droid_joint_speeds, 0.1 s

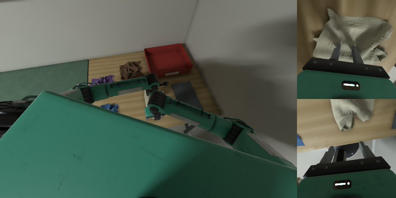R joints 40 11 -82 110 42 -102 60, 345 56 116, 0 0 -100, 49 -87 1, 80. L joints 34 28 -65 94 43 -83 -8, 509 112 28, 3 -6 -100, -90 -43 0, 36. Torso joints 788. Base. Head 18 62. Camera 116 21 780, 44 14 -88, 31 -95 0

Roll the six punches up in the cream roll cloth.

[0.00, 0.00, 0.00, 0.00, 0.00, 0.00, 0.00, 0.27, -0.01, 0.02, 0.00, 0.01, 0.00, 0.02, -0.01, 0.67, 0.000, 0.000, 0.000, 0.00, 0.00, 0.00]
